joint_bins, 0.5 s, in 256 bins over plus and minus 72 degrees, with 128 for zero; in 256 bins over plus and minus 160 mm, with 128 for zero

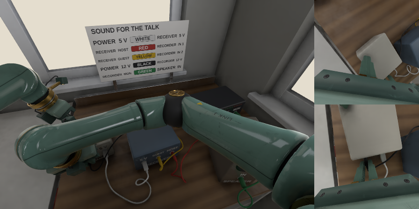R joints 87 0 -87 90 101 -127 135, 490 44 829, 29 -15 -94, -7 -99 14, 11. L joints 94 17 -78 65 121 -97 21, 619 50 880, 0 -31 -95, -82 -55 18, 0. Torso joints 227. Base. Head -28 41. Camera 186 -40 1269, 66 -36 -66, -48 -88 0

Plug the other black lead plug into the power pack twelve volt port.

128 129 127 130 128 128 129 59 128 128 128 128 128 128 128 0 128 128 128 128 128 128
